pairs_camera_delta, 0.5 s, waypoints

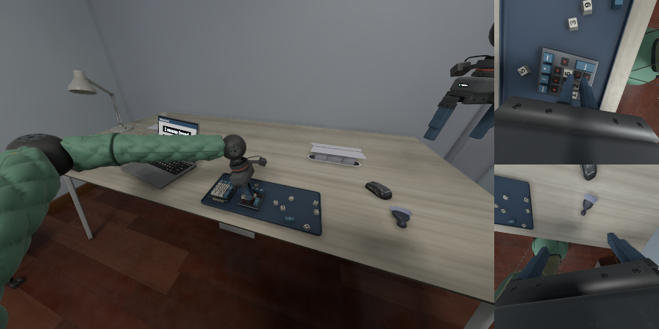R 500 -74 396, 0 85 52, 100 -3 5, 110. L 12 121 650, 28 86 42, -33 50 -80, 13. Camera 1237, 0 -85 -53

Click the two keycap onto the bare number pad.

R: position x=+0 y=+0 z=-1 rotation rx=+0.1 ry=+0.0 rz=+0.0 | L: position x=+6 y=-4 z=-4 rotation rx=-0.2 ry=-0.3 rz=+0.0 grip=+15
